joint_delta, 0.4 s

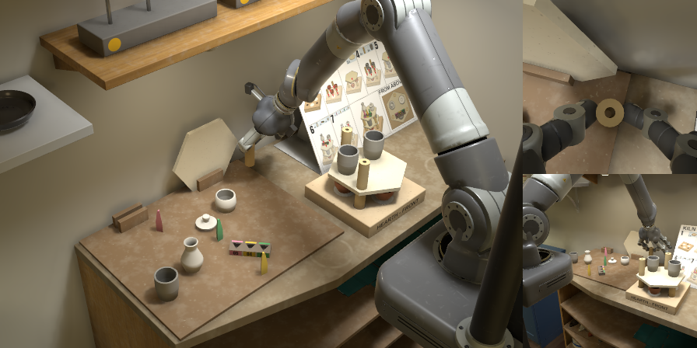R joints 14 44 1 97 52 17 9, 766 -103 116, 53 10 -84, 19 -98 0, 20, tips 0 -23 175, 30 99 175, 0 20 177, -30 95 176. Torso joints 856. Base. Camera -350 920 1163, 58 -55 -60, -69 -73 1

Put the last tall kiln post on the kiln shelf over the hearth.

R482477476507482522518485t500510497i500496500m500484494r500500500 B500500500
